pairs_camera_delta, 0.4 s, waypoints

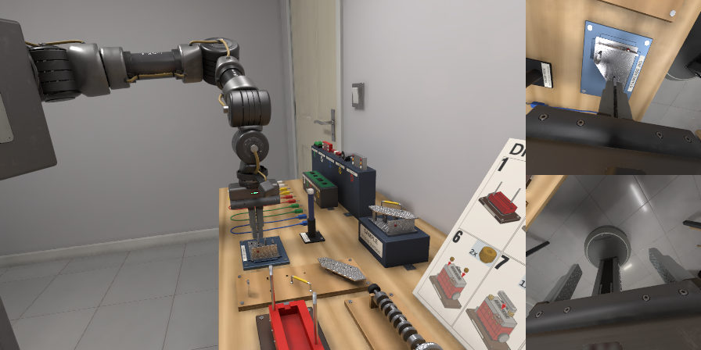R -310 24 228, 8 96 27, -31 28 -91, 110. L -13 135 711, 7 96 28, -99 11 -11, 2. Base. Camera 358, -8 -96 -27

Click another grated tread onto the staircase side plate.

R: position x=-1 y=+0 z=+0 | L: position x=+0 y=+2 z=+1 rotation rx=-0.2 ry=-0.1 rz=+0.1 grip=-2 | base forward=+0 left=+0 turn_left=+0.0
